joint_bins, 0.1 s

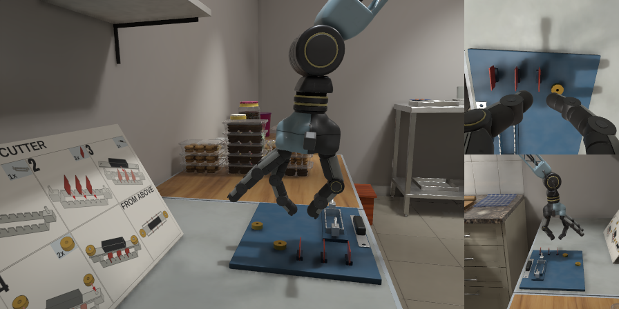R joints -5 45 -10 97 9 36 14, 781 -38 119, 6 -3 -100, 92 -39 7, 17, tips 0 -24 176, 30 125 157, 0 17 178, -30 125 157. Torso joints 478. Camera 1005 537 334, -16 -97 -19, -99 17 -2

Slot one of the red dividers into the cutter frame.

128 128 128 128 128 128 128 18 128 127 130 128 131 126 128 136 131 128 131 126 128
